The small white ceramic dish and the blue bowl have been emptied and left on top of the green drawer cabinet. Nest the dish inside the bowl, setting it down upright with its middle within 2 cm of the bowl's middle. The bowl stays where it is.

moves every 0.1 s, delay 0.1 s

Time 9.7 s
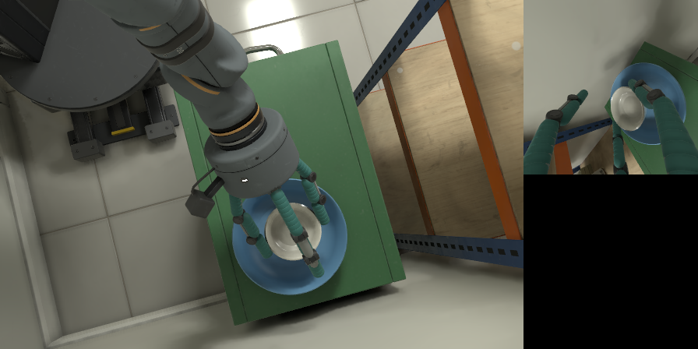C584 R515689246539564433409539484091e466588304

hold
hold
hold
R501510500
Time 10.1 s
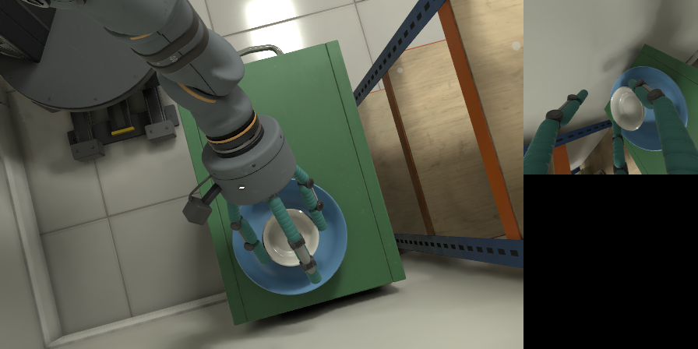C584 R515689245539563433409539484091e464589304

R501520500
R501527500
R501527499
R501523499
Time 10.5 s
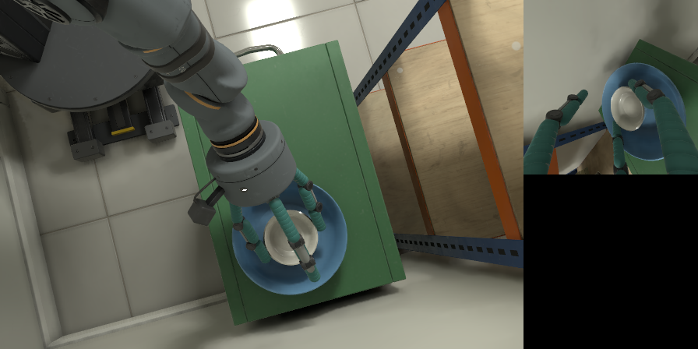C584 R515700245539563433409539484091e466599304

R501517500
R500511500
R500507500
hold
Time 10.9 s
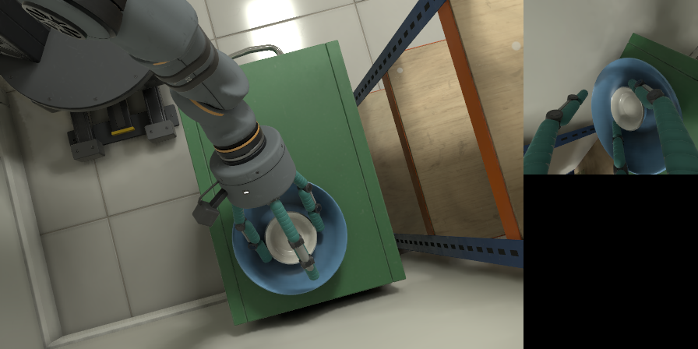C584 R516705245539563433409539484091e466604304

R499502500501501500500
hold
R499502501500500500500
hold
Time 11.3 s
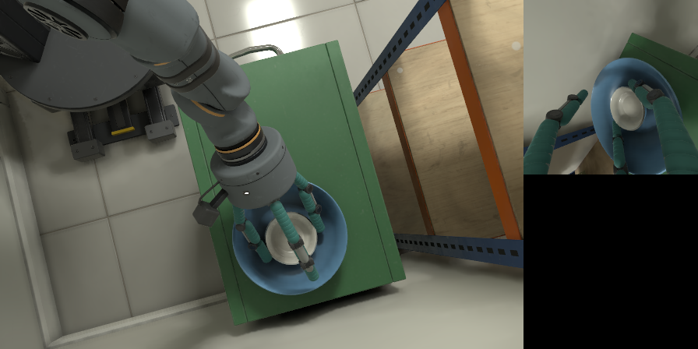C584 R516705245539563433409539485091e466604304

hold
R500500500
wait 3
R500500500500500500510
R500500500500500500509
